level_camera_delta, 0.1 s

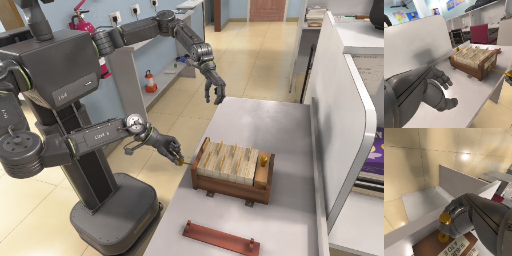R -96 568 582, 67 49 -56, 26 55 79, 19, tips 13 24 104, 20 55 105, 6 55 105, -8 36 47, -18 35 43. L 40 458 786, -21 90 -37, -76 9 64, 28, tips 12 -19 104, 20 -59 105, 5 -59 106, -8 -34 55, -17 -32 50. Base. Camera 598, -5 59 80, 100 8 0

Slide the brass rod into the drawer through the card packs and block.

R531499490485500506485t502521493i498489496m499491496r500500500l500500500 L500500500500500500501t500501500i500500500m500500500r500500500l499500499 B500500500
